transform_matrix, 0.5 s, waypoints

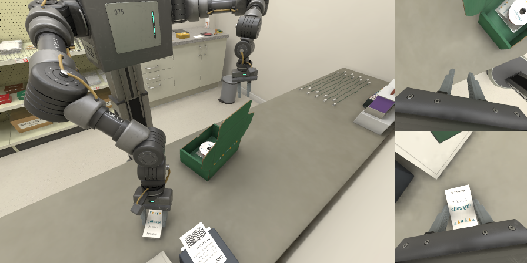R 633 -314 17, 23 -26 -94, -74 -68 0, 54. L 503 311 199, 22 2 -98, -75 -64 -18, 31. Camera 883 -397 630, -52 54 -66, 69 72 4
right matrix: 0.634 -0.737 0.234 0.633 -0.691 -0.676 -0.256 -0.314 0.347 0.001 -0.938 0.017; gripper: 0.054
left matrix: 0.627 -0.747 0.221 0.503 -0.769 -0.639 0.019 0.311 0.127 -0.182 -0.975 0.199; gripper: 0.031

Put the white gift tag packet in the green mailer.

right matrix: 0.644 -0.727 0.239 0.630 -0.681 -0.687 -0.252 -0.310 0.347 0.000 -0.938 0.047; gripper: 0.051
left matrix: 0.626 -0.746 0.227 0.503 -0.768 -0.640 0.013 0.311 0.136 -0.182 -0.974 0.199
